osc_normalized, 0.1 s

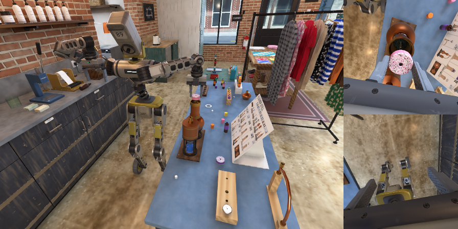R 315 -134 436, 0 0 -100, 0 -100 0, 110. L 222 452 328, 0 0 -100, -1 100 0, 49. Base. Camera 1149 541 751, -83 -22 -51, -23 97 -4

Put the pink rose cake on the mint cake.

[0.000, 0.000, 0.000, 0.000, 0.000, 0.000, -1.00, 0.002, 0.001, -0.003, 0.000, 0.000, 0.000, 0.19, 0.000, 0.000, 0.000]
